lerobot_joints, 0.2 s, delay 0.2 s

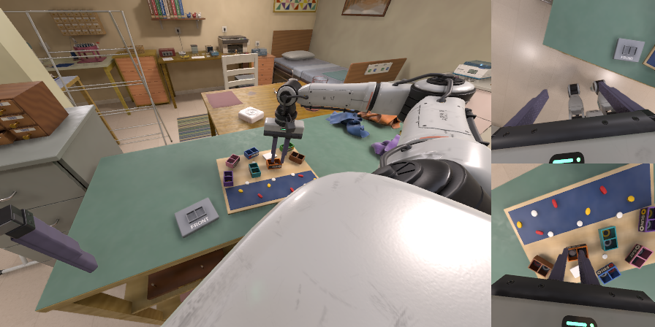R joints 33 93 -40 103 -89 82 -111, 356 -516 58, 0 0 -100, 85 52 0, 26. L joints 108 34 -82 116 -69 99 -95, 350 106 225, 0 0 -100, 0 -100 0, 128. Torso joints 322. Base. Head -48 43. Camera 125 -62 496, 48 -54 -68, -75 -66 0
{"right_j1.pos": 32.8, "right_j2.pos": 93.3, "right_j3.pos": -40.4, "right_j4.pos": 102.7, "right_j5.pos": -88.9, "right_j6.pos": 81.8, "right_j7.pos": -110.7, "right_grip.pos": 20, "left_j1.pos": 107.5, "left_j2.pos": 34.1, "left_j3.pos": -82.2, "left_j4.pos": 116.2, "left_j5.pos": -68.9, "left_j6.pos": 99.0, "left_j7.pos": -95.2, "left_grip.pos": 100, "t1.pos": 321.7, "forward.pos": 0.0, "left.pos": 0.0, "turn_left.pos": 0.0, "pan.pos": -48.3, "tilt.pos": 43.2}

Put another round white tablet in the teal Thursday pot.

{"right_j1.pos": 31.9, "right_j2.pos": 97.8, "right_j3.pos": -41.7, "right_j4.pos": 116.6, "right_j5.pos": -88.2, "right_j6.pos": 78.5, "right_j7.pos": -99.7, "right_grip.pos": 20, "left_j1.pos": 107.5, "left_j2.pos": 34.1, "left_j3.pos": -82.2, "left_j4.pos": 116.1, "left_j5.pos": -68.9, "left_j6.pos": 99.0, "left_j7.pos": -95.2, "left_grip.pos": 100, "t1.pos": 321.7, "forward.pos": -0.1, "left.pos": 0.0, "turn_left.pos": 0.0, "pan.pos": -48.3, "tilt.pos": 43.2}
